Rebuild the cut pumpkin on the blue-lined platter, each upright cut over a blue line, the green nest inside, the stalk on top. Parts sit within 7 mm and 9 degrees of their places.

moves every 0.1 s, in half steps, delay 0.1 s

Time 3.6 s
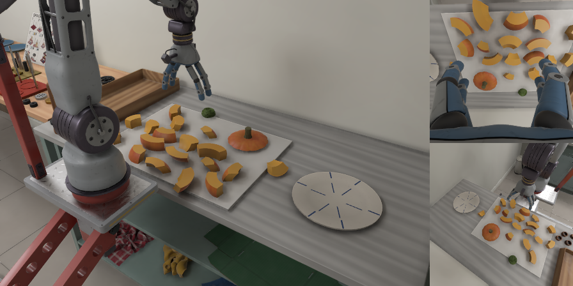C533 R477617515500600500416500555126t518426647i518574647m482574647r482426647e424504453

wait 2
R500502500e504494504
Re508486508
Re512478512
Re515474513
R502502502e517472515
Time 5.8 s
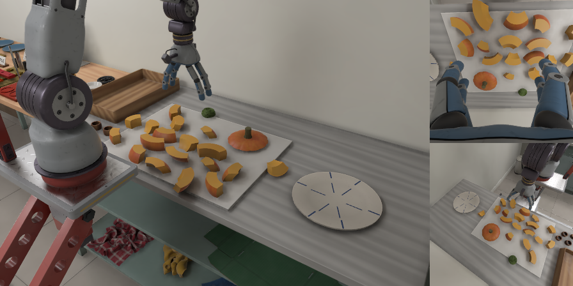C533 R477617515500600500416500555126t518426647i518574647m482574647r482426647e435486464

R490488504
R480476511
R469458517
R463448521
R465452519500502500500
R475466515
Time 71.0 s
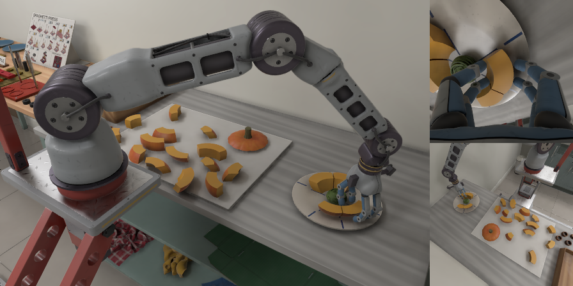C533 R600680442496600507537508408050t518466646i518531646m482532646r482467646e531555429

Rt500502500
Rt500502500r500501500
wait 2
R500486496
R502470492
R500460492
R494464498t500499500i500501500m500501500r500499500
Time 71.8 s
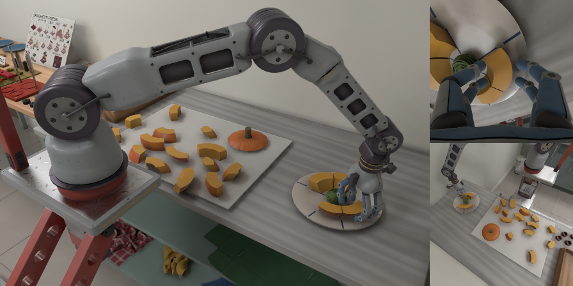C533 R600677442496600507537508408052t518466646i518534647m482534647r482465647e531553429

R470466511500492500500
R449468524500482500500t500498500i500502500
R427472537500470500500t500497500i500503500m500503500r500498500
R418478543498464500500m500502500
R414482545498462500500
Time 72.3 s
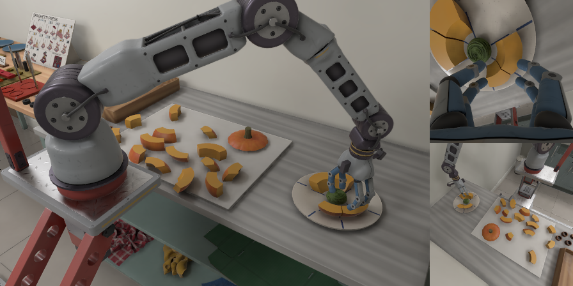C533 R590669445496600506548507413056t518464646i518536647m482535647r482464647e526540431

R414486547498462500500
R412490547500462500500
R412492547500460500500
R412494545500460500500
R412494547500462500500
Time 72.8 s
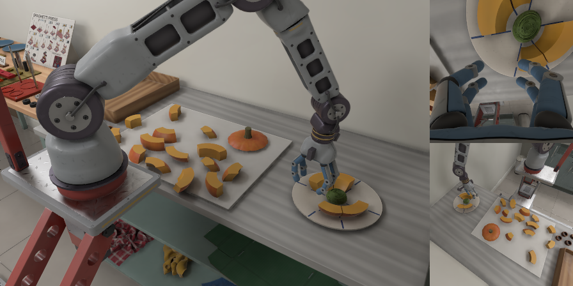C533 R568665457495600503575506434058t518463646i518537647m482537647r482463647e517526440

R412496547500462500500
R414496547500462498500
R414498547500462498500
R412500547500462500500
R412500547500462500500
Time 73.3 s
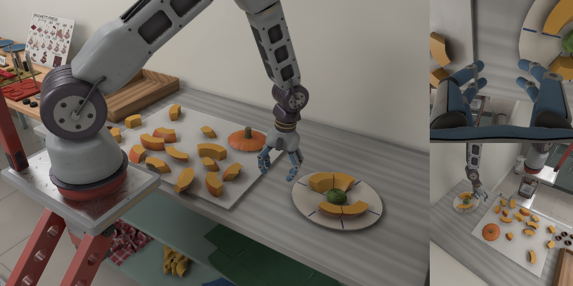C533 R545664469496600501593504463058t518463646i518537647m482537647r482463647e507517451

R412502547500460500500
R412502547500460500500
R412502547500462500500
R412502547500462498500
R412504547500462498500
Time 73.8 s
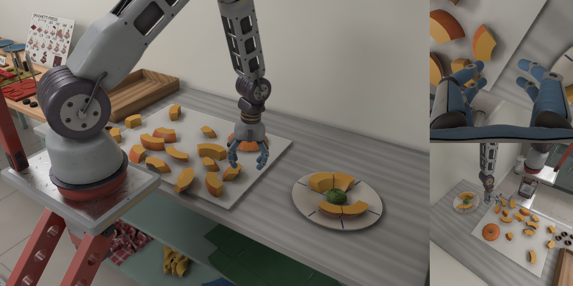C533 R522664481497600500600503497058t518463646i518537647m482537647r482463647e497513463

R412506547500462500500
R412506547500462500500
R414506547502462500500
R414506547502462500500
R412508545502462500500
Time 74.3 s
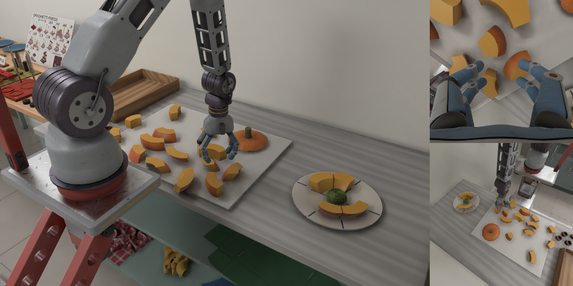C533 R502665492498600499596502527058t518463646i518537647m482537647r482463647e484511476

R412510547500460500500
R412512547500460500500
R414512547502462500500
R416514545502464500500
R422516543502466500500
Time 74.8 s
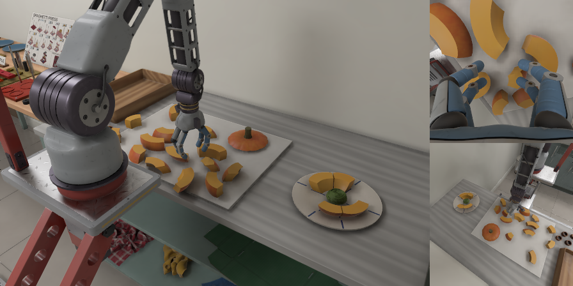C533 R477668505499600499579501561058t518463646i518537647m482537647r482463647e468512489

R437514534502472500500
R457510522500482500500
R478504513500492500500
R492502506
R500500500
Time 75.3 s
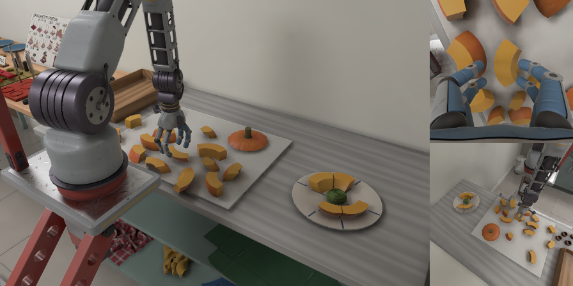C533 R463671512500600500564500576058t518463646i518537647m482537647r482463647e457515496

hold
hold
hold
R502514502
R502528506t500502500i500498500m500498500r500502500
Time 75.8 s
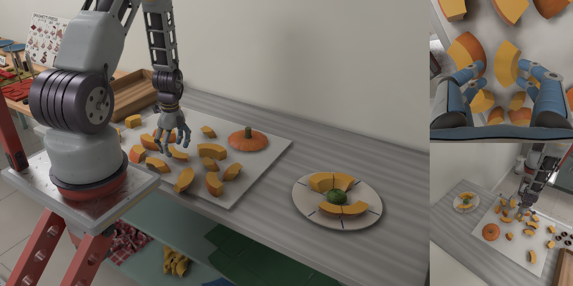C533 R463671512500600500565500576058t518463646i518537647m482537647r482463647e457515496

R504536508t500505500i500495500m500495500r500505500
R504534506
R504522504t500505500i500495500m500495500r500505500
R502508502t500505500i500495500m500495500r500505500
Rt500505500i500494500m500495500r500506500
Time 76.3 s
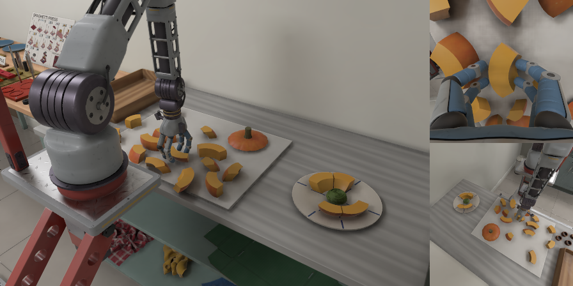C533 R464678514500600500565500576048t518468646i518532647m482531647r482468647e459522501

Rt500505500i500494500m500494500r500506500
Rt500505500i500494500m500494500r500506500
Rt500501500i500498499m500498499r500502499
Rt500506498i500490497m500491497r500510497
Rt500511496i500482494m500483494r500517494
Rt500514496i500478493m500479493r500521493
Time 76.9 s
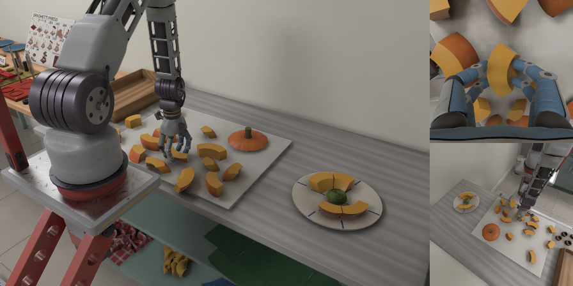C533 R464678514500600500565500576039t518473647i518528647m482527647r482473647e459522501

Rm500479493
Ri500478493m500479493
R500500500
R500498500
hold
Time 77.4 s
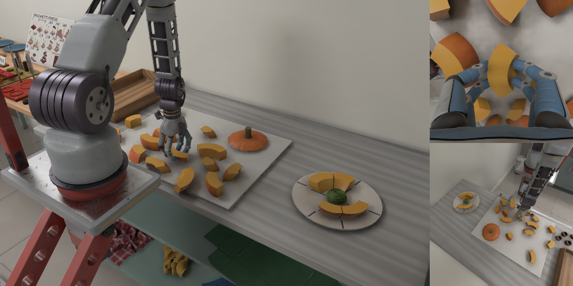C533 R464678514500600500565500576036t518475646i518527647m482527646r482475646e459521500

hold
hold
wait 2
R498486498
R500470498
R504460496
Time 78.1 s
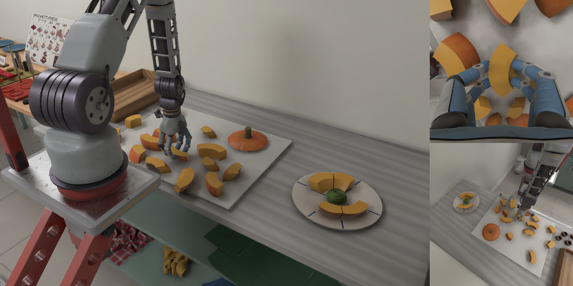C533 R464676514500600500565500576031t518477646i518524646m482524646r482477645e459520500

R514458493500502500500
R535454483500508500500
R559454470500514500500
R580460457500518500500
R592468451500522500500
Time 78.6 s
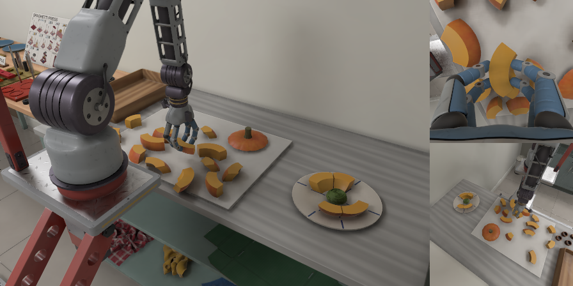C533 R473665509500600500570500572031t518477646i518524646m482524646r482477645e462510490

R600476448500524498500i500482494r500516495
R600482446500524498500
R600488446502524498500
R602494446502524498500
R602496446500524498500
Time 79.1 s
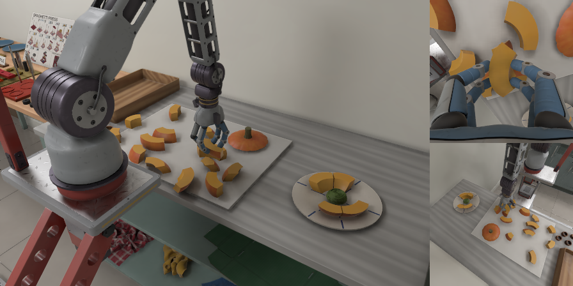C533 R495660497501600501582499557031t518477646i518524646m482524646r482477645e478506476

R602498444498524498500
R602500446500524498500
R600504446500524498500
R600506446500524498500
R600508446500522498500
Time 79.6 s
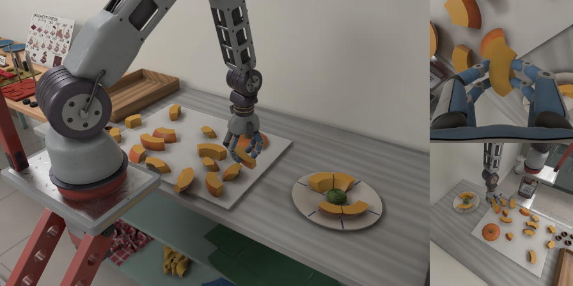C533 R524660482502600501593498537031t518477646i518524646m482524646r482477645e493508463

R602510446500524498500
R600514446500524498500
R600518446500524496500
R598520448500524496500
R594524450500522498500
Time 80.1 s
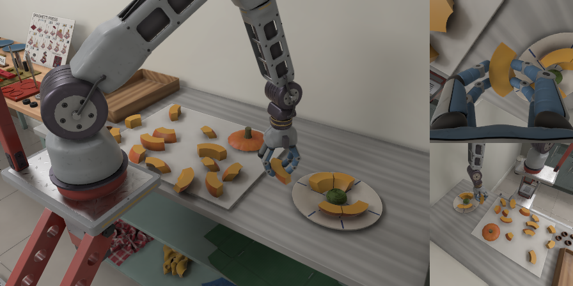C533 R550664468504600501599496516031t518477646i518524646m482524646r482477645e506516451

R586526455500520498500
R565522464500516498500
R543516476500510498500
R522510489
hold
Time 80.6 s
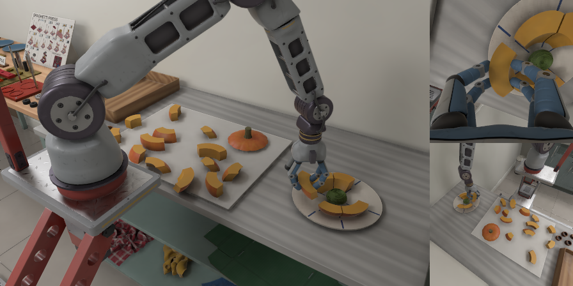C533 R567669459504600501600496502031t518477646i518524646m482524646r482477645e516526444

hold
hold
R506504502500500494500
R512508504502500488500
R512520504502500488500
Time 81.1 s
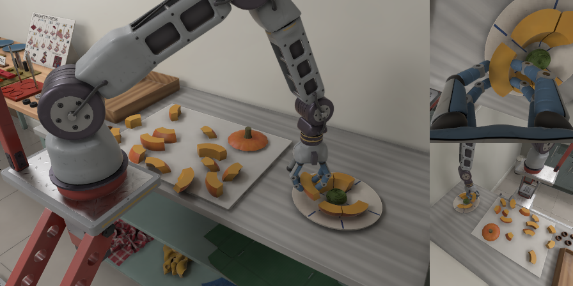C533 R569670459507600501600493502031t518477646i518524646m482524646r482477645e516527444

R512528502502500490500
R512532502
R510528500
R508524500
R504518500
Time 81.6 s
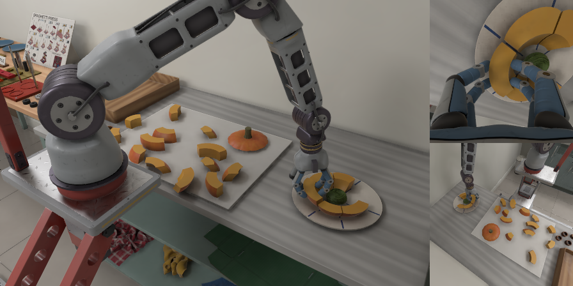C533 R572677460513599502599487502031t518477646i518524646m482524646r482477645e519531445

hold
R500502500t500508498i500486495m500486496r500512497
R500502500t500503499i500495499m500495499r500504499
Rt500499500i500501500m500501500r500499500
hold
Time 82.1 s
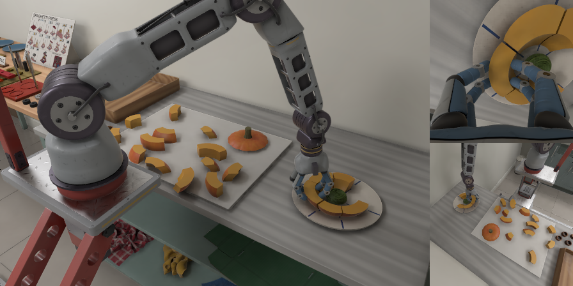C533 R572679460513599502599487502033t518476646i518524646m482525646r482476646e520533445

Ri500501500m500501500
Rt500499500i500501500m500501500r500500499
Rt500497500i500503500m500503500r500498500
Rt500492500i500508500m500507500r500492500
Rm500507500r500491501
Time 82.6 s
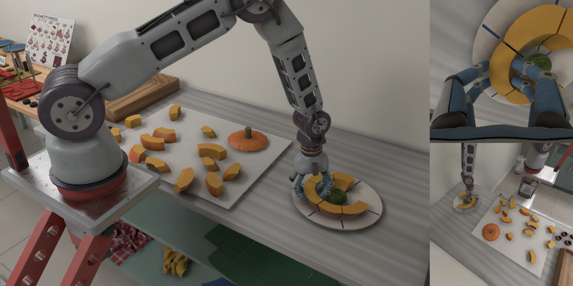C533 R572679460513599502599487502039t518473646i518527646m482528646r482474646e520533445

Ri500505500m500504500r500494501
hold
hold
R496484500
R490470500
R484458501
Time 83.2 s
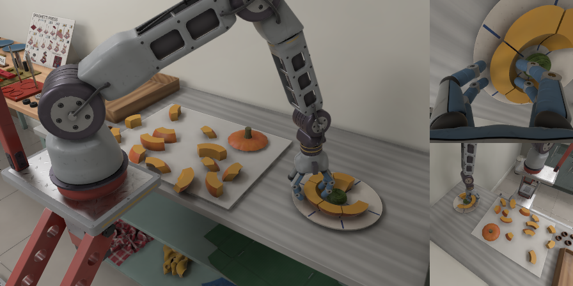C533 R572677460513599502599487502051t518467646i518533646m482533646r482467647e520533445

R478458503t500498500i500501500m500502500r500499500
R456456508500504502500
R432458513498506504500i500502500m500503500r500498500
R411466517498506504500t500498501i500503500m500503501r500497500
R399474520500508504500
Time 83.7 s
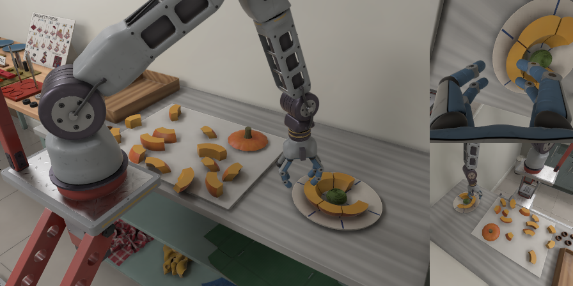C533 R561666462512599501599488500054t518465646i518535646m482535646r482465647e512521446

R391482522500508506500t500498500i500502500m500502500r500498500
R389488522502508506500t500499500
R389494522502508506500r500499500
R389496522502508508500
R391502524502508508500
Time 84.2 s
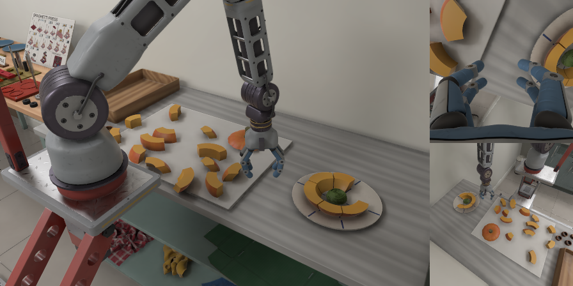C533 R535662466508600501599492493058t518463647i518537646m482537646r482463647e501510452

R391504522502508508500
R389508522500508506500
R389508522498508506500
R391512524498508506500
R393516524498508504500
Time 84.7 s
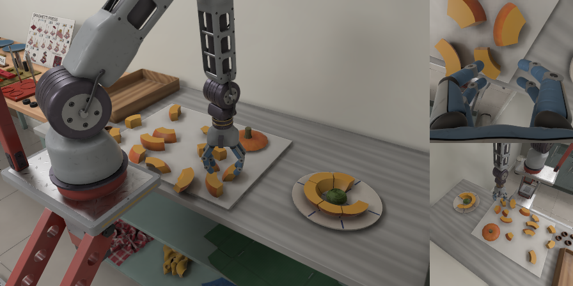C533 R504663473502600502599498485058t518463647i518537646m482537646r482463647e492507462

R397520522498508502500
R405522520498508502500
R428520515
R452516510500504502500
R478508505500502502500
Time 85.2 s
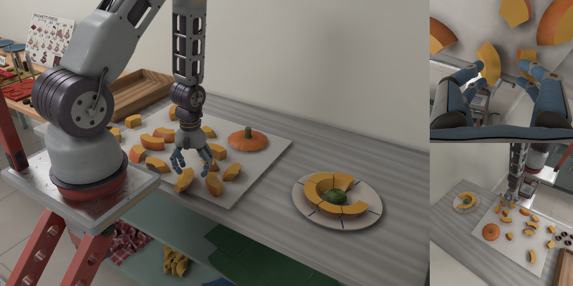C533 R481668477501600500598499480058t518463647i518537646m482537646r482463647e482510477

hold
hold
R500500500
R500502500
R496510500
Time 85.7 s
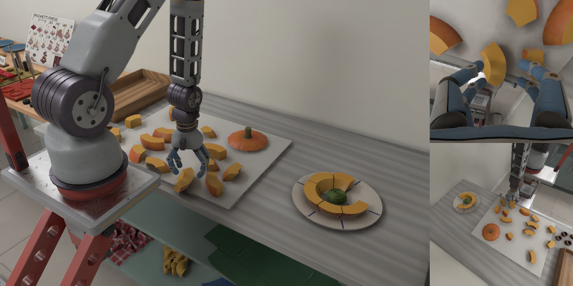C533 R479669478500600500598500479058t518463647i518537646m482537646r482463647e481512479

R492520500
R490530500
R490534500t500502500i500498500m500498500r500502500
R490532500t500505500i500495500m500495500r500505500
R492526502
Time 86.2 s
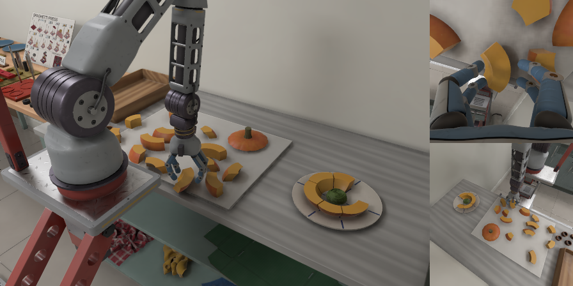C533 R477675478500600500598500479058t518463647i518537646m482537646r482463647e482517484

R496516500t500505500i500495500m500495500r500505500
Rt500505500i500495500m500495500r500505500
Rt500505500i500495500m500495500r500505500
Rt500505500i500495500m500495500r500505500
Rt500505500i500495500m500495500r500505500
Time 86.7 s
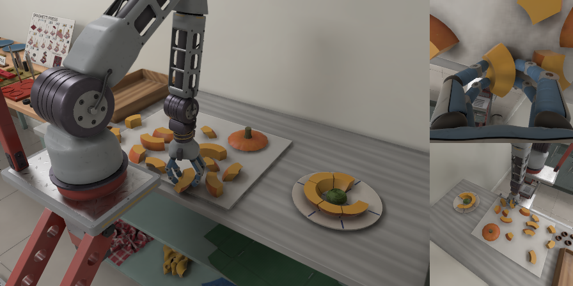C533 R476678478500600500598500479041t518472647i518529646m482529647r482471647e483521487

Rt500501500i500501500m500495500r500505500
Rt500503499i500495499m500495499r500505499
Rt500509497i500487496m500488496r500512496
Rt500514496i500479494m500480494r500519494
Rt500514496i500480494m500480494r500521493
R500498500
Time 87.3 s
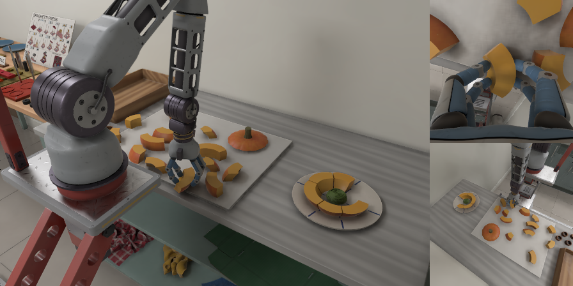C533 R476678478500600500598500479035t518474646i518526646m482526646r482473647e483521487

R500486500i500483495m500482495
R500470500m500483495
R506460500r500518494
R514458497
R540454497500498500500
